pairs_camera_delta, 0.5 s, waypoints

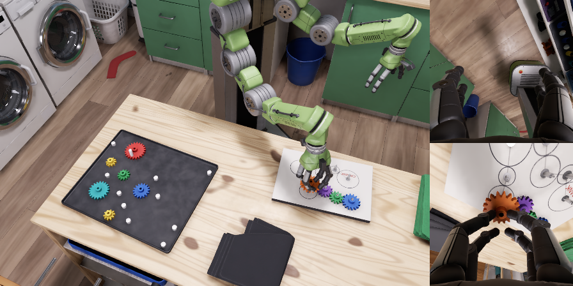R 330 136 1229, 12 79 60, 95 -27 17, 16, tips 19 -16 147, 18 17 147, -18 13 145, -18 -11 145. L 697 -258 1518, 4 62 78, -85 43 -30, 126, tips 18 74 147, 18 -74 147, -18 -74 147, -18 74 147. Base. Camera 1148, -4 -62 -78

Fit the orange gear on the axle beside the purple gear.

R: position x=+0 y=+6 z=+7 rotation rx=-0.1 ry=-2.1 rz=-2.6 grip=-14 thumb thumb_x=+0 thumb_y=+3 thumb_z=-1 index index_x=+0 index_y=-6 index_z=-2 middle middle_x=+0 middle_y=+0 middle_z=+0 ring ring_x=+0 ring_y=+0 ring_z=+0 | L: position x=-1 y=+0 z=-1 | base forward=+0 left=+0 turn_left=+0.1
